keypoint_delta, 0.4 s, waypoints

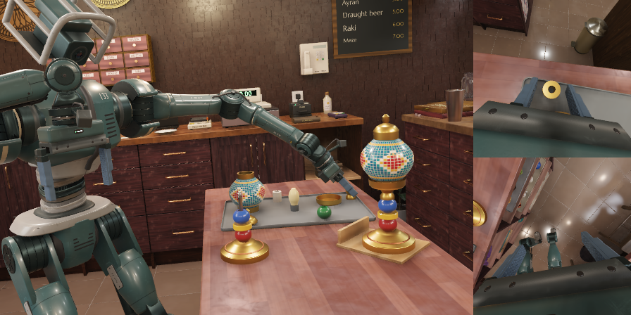R -315 181 807, 0 100 0, -64 0 -77, 110. L 345 397 1383, 64 77 -3, -6 1 -100, 56. Base. Camera 430, -2 18 98, 100 8 0

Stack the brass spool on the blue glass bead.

R500500500 L499501501503498531500499471 B500500500
